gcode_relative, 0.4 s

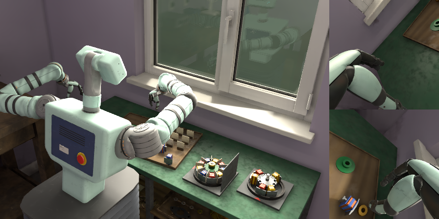R 591 110 926, -1 0 -100, 30 95 -1, 20, tips 13 16 104, 13 62 106, 6 36 62. L 357 458 969, 0 0 -100, -100 0 0, 81, tips 13 10 103, 18 -89 104, 3 -90 105. Base. Camera -659 -840 1782, 71 50 -49, 58 -81 1

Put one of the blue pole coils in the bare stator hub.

T1 G91 G1 X-0.4 Y-0.3 Z-49.1 A0.1 B-0.3 C0.0 S20.3
